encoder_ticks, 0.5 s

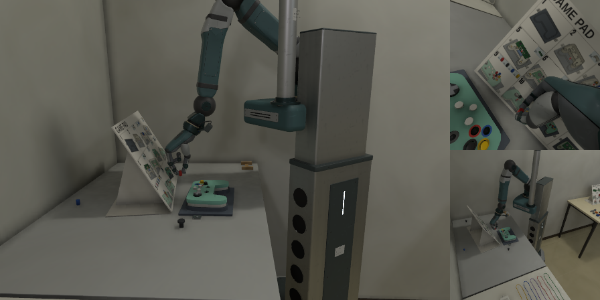R joints -72 42 129 -22 1, 179 423 865, -4 -9 -99, 32 94 -10, 0, tips 15 36 124, 16 58 125, 6 45 63. Torso joints 717. Base. Camera -790 812 1178, 84 -49 -23, -51 -86 -1
1225,2527,3517,1792,2060,0,15,36,124,16,58,125,6,45,63,717,0,0,2048

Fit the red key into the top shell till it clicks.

1225,2526,3516,1794,2060,0,18,46,121,18,48,122,6,46,62,717,-89,6,1952
